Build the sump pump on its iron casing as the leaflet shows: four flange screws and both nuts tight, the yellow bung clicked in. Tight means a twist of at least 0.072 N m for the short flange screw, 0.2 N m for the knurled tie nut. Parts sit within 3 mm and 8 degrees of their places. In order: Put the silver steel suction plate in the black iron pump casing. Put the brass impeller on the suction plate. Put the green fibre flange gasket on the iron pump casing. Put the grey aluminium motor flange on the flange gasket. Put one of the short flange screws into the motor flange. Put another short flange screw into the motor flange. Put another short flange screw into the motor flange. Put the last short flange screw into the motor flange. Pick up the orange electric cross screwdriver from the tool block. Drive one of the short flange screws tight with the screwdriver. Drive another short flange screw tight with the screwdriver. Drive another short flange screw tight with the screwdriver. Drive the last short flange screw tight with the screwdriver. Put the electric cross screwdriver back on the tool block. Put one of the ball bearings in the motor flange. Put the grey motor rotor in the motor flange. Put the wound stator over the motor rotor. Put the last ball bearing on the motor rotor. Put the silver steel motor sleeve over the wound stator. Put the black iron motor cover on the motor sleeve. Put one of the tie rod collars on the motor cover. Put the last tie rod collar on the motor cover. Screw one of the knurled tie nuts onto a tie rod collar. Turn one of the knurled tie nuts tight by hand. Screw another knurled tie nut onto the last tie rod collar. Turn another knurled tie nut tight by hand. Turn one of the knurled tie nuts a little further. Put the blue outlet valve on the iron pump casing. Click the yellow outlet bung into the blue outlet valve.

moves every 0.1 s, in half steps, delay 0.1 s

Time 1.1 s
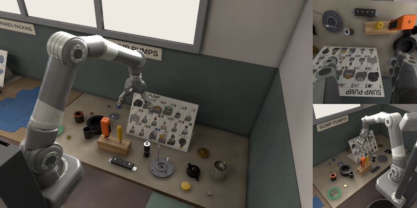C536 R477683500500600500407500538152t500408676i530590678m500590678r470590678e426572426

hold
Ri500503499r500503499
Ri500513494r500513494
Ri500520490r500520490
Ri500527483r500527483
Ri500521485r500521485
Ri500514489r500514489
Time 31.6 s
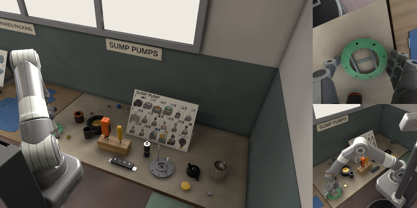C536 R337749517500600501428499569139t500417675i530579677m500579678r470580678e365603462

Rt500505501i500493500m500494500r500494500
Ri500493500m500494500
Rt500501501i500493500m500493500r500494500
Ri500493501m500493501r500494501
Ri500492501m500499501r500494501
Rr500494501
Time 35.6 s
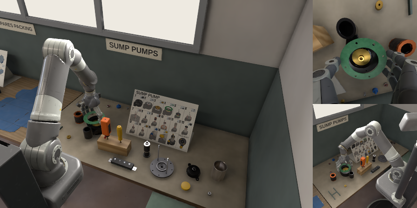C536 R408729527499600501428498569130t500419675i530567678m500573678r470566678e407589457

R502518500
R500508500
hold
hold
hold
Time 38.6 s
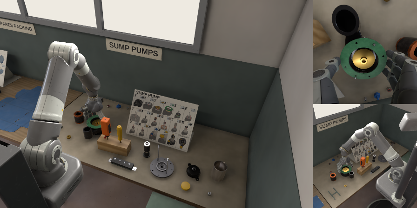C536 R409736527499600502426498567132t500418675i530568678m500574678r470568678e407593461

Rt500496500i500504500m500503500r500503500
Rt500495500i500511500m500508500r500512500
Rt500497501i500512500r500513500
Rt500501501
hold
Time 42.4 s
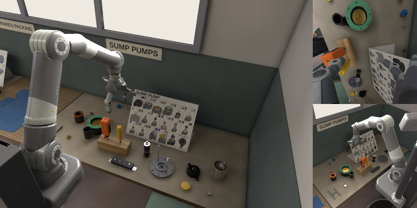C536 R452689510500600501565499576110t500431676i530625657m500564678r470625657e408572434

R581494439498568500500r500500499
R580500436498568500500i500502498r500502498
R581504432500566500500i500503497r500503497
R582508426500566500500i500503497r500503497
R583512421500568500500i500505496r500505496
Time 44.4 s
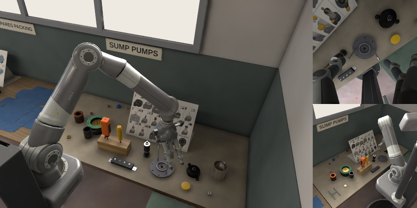C536 R516712447500600500544500410112t500432676i530625657m500566678r470624657e436586442

hold
hold
R498516502
R496534501500498498500
R498544500
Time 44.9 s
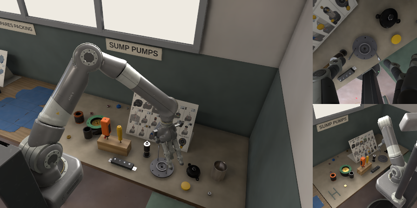C536 R516716448500600500544500410112t500432676i530625657m500566678r470624657e437587443

R500544498
R500538500
R500524500
R498512500
hold
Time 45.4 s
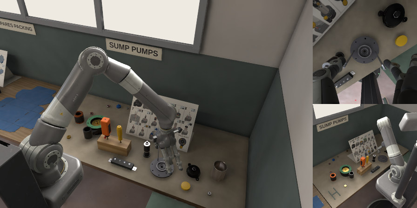C536 R516724447500600500545500411112t500432676i530625657m500566678r470624657e440591446

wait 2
Rt500505500m500496500
hold
Rm500496500
Rm500496500
Rt500497500m500496500
Rt500499500m500499500
Rt500509500i500497503m500485500r500497503
Rt500520500i500494506m500470498r500493506
Rt500526499i500493506m500460495r500493506
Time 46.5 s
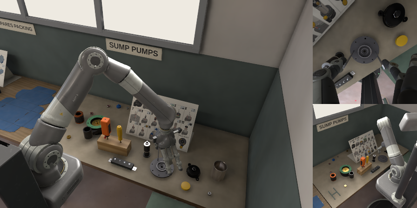C536 R516725447500600500545500411101t500436676i530622659m500560678r470622660e440591446

Ri500492506r500492506
Rt500528498i500492506m500459493r500492506
Ri500492506r500492506
Ri500492505r500492505
Ri500492505r500492505
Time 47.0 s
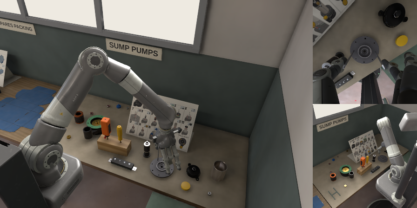C536 R516725448501600500545500411099t500437676i530610668m500559678r470610669e440591446

Ri500492505r500494504
R500490498i500492505r500493504
R500474500
R499448504r500498501
R494416509r500498501
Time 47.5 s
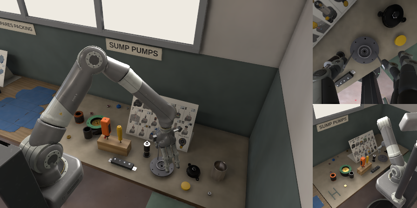C536 R516719448501600500545500411099t500437676i530600675m500559678r470601674e438589444

R488396520
R479390535
R470394549
R459402563
R449414573
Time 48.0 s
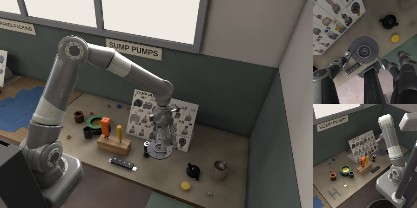C536 R509691459501600500545500410099t500437676i530600675m500559678r470599675e422577438

R441428580
R432440584500500502500
R428452588500502502500
R422462586
R416474585500502500500
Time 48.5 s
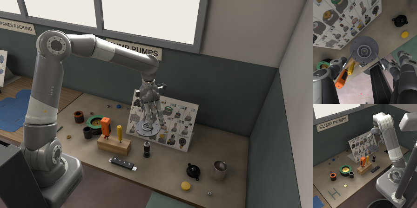C536 R490676482501600500544499410099t500437676i530600675m500559678r470599675e408573436

R412482583
R409490580500502502500
R408498575
R404506573502502500500e454508515
R401514568502502500500
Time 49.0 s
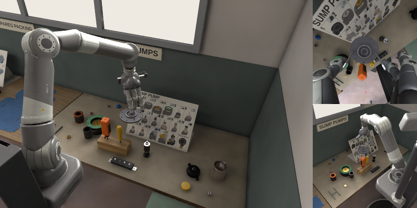C536 R464675504501600500541499409099t500437676i530600675m500559678r470599675e396574439

R398522561
R399530557
R398534551500502500500
R397542545
R398548541
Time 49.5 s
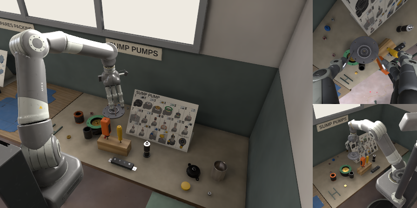C536 R435684519501600499540499408099t500437676i530600675m500559678r470599675e383578443

R404554534
R409558529
R423558519
R442552513
R466542508
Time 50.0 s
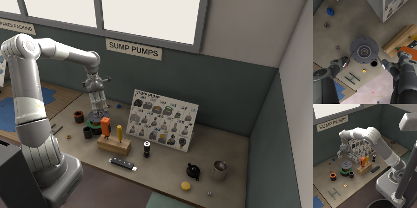C536 R412701526501600499540499408099t500437676i530600675m500559678r470599675e372585449

R483532503
R496520499
hold
hold
R500496498
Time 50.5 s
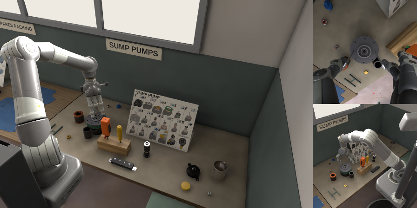C536 R410706527501600500540499408099t500437676i530600675m500559678r470599675e371587450

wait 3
R500498498
R502502498
R502506498
R500508498
R500506500
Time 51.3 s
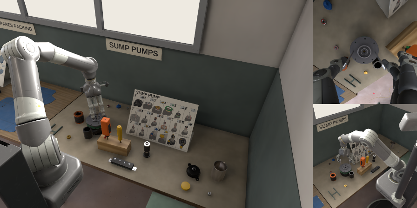C536 R410707526501600500540499408099t500437676i530600675m500559678r470599675e371587451

R500506500
R500506500
R500506500
R500504500
R500502498
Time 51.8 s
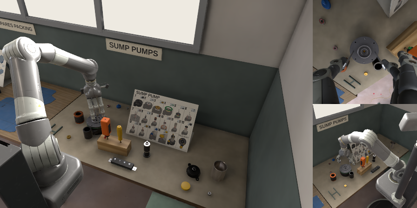C536 R410710526501600500540499408099t500437676i530600675m500559678r470599675e371588452

R498500498
hold
R500498500
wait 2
R500500500t500514500m500479499
Rt500501500m500500501
Rt500499500m500501500
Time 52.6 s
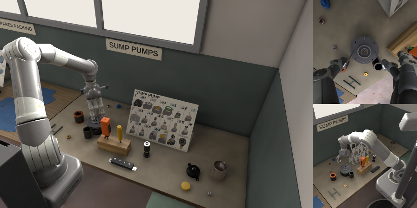C536 R410710526501600499540499408103t500435676i530600675m500561678r470599675e371589452

Rt500497500m500502500
Rt500497501m500502500
hold
R500492500
R500474500t500498500i500512492m500507500r500512493
R500458500i500518488r500516490
R500448498t500498499i500519487r500515490
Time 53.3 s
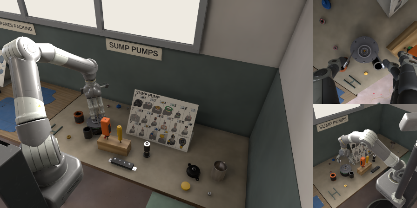C536 R410706526501600500540499408111t500432677i530605671m500566679r470605671e371586450

R502452498t500498499i500514490r500512491
R502466500i500508493r500510491
R500480500t500498500i500504496r500508493
Ri500503497
R500498500
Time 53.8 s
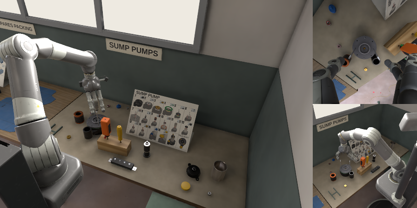C536 R410697526501600500540500408118t500428676i530620661m500569678r470623658e372583446

hold
hold
Ri500505496
hold
R505494493t500509500i500502498m500493500
R514480482t500512500m500489500
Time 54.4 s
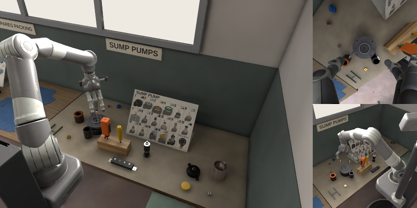C536 R410697526501600500540499408118t500428676i530625657m500569678r470624657e372583446

R530468461m500489500
R549462436500502500500t500507500m500489500
R561464418500506498500t500505500m500489500
R565470407500512498500t500505500m500489499
R566476401500516498500t500507500m500488493
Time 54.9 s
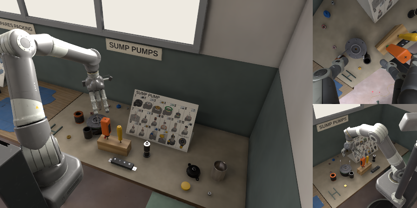C536 R422688510502600501537500407088t500441676i530624657m500552678r470624657e379572432

R567482399500516498500t500508500m500488487
R565492397499518496500t500509499m500488484
R563502396499522496500t500511492m500490488
R561514398499524496500t500512487m500490494
R563526400499524494500t500513484m500490499
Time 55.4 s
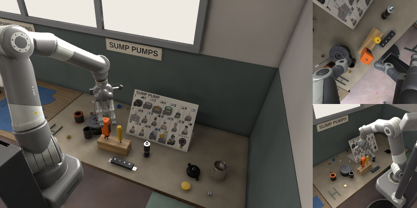C536 R440686482504600502520501402055t500454672i530624657m500532661r470624657e390563412

R559542406497526493500t500511488m500488500
R558558414497528493500t500508493m500489500
R554572425499526494500t500505498m500495500e484518560
R549580438499522496500t500504500m500497500e476534599
R546586452499520496500t500504501e488546620
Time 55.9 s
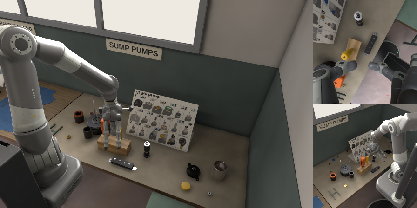C536 R456701458508600500495501400027t500469657i530624657m500519660r470624657e390566421

R544592464499518494500t500506501e506558626
R541596469499514496500t500507501m500499500e523568621
R535600476499510496500t500506500e539576612
R532600484501506496500t500505500e556570589
R522588490t500505500e564554558
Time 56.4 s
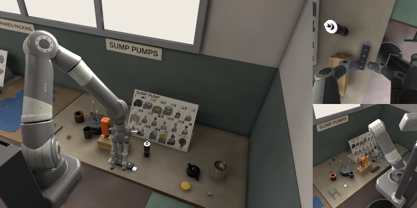C536 R467728449511599497482499402018t500476658i530624657m500517660r470624657e399584453

R511570494t500501499i500499501m500496498r500499501e559538534
R504550499t500505497i500494505m500491495r500495504e543524519
R500532502t500501499i500500499m500498499r500501500e527516509
R499514504t500501501i500502498m500504502e511506504
Rt500500501e504500501
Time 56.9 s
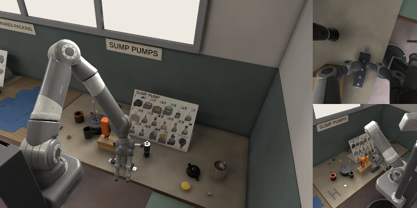C536 R470744448512599498481500402008t500481657i530622659m500512658r470623658e409591459

hold
hold
R498508500
R498516500500502502500
R500518500
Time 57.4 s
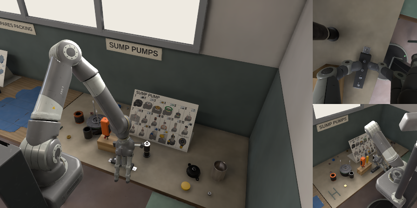C536 R470745448512599498481500402013t500481658i530625657m500517660r470625657e410593460

R500514500500500500500
hold
hold
R500500500
hold
Rt500505500m500496500
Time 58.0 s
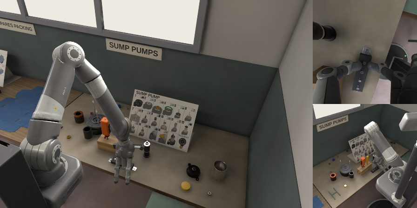C536 R470747448511599498481500402013t500481658i530625657m500517660r470625657e412594461

Rt500506500m500495500
Rm500495500
Rt500504500m500495500
Rt500503500m500495500
Rt500503500m500495500
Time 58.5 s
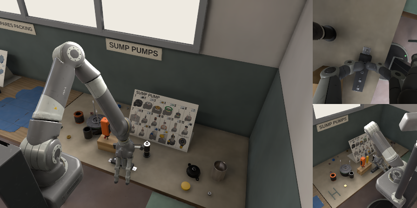C536 R470747448512599498481500402002t500486658i530625657m500511661r470625657e412594461

Rt500500499i500499501m500497498r500499501
Rt500502497i500494505m500495496r500494505
Ri500493506r500493506
Rt500505498i500492506m500494497r500492506
Ri500492506r500492506
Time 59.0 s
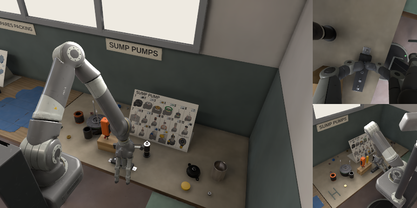C536 R470747448511599498481500402001t500486658i530618662m500510660r470618662e412594461

Ri500492506r500492506
Ri500492505r500492505
R500498500i500492505r500492505
R500490500t500504497i500492505r500492505
R500478500500498500500i500492505r500492505
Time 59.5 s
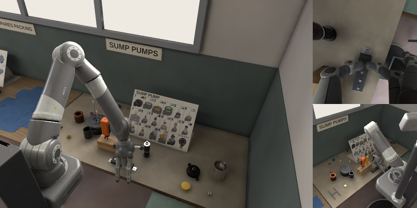C536 R470746448512599498481500402001t500486658i530606670m500511661r470606671e411593460

R500458500500490500500i500492504r500492505
R499440504500480500500i500492504r500494503
R497414514500464500500
R497390524500450500500
R493384533500440500500i500498501r500498501
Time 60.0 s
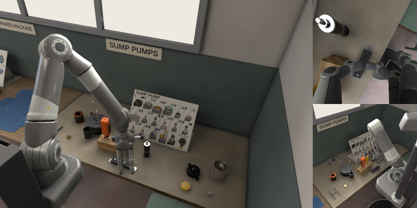C536 R469726451512599502508501400001t500486658i530596676m500511661r470597675e401579446

R489392543498434500500
R486406552498432500500
R482418560498430502500
R479432563498430502500
R477444567500430500500
